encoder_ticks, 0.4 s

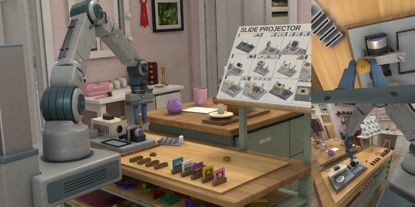R joints -32 39 -19 97 17 46 107, 573 163 115, 0 0 -100, -98 22 0, 25. Torso joints 510. Base. Camera -792 -1128 505, 74 65 -17, 65 -76 -5
1689,2493,1828,3154,2241,2575,3265,25,510,0,0,2048

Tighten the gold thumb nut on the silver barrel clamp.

1708,2491,1854,3152,2217,2573,3170,0,510,0,0,2048
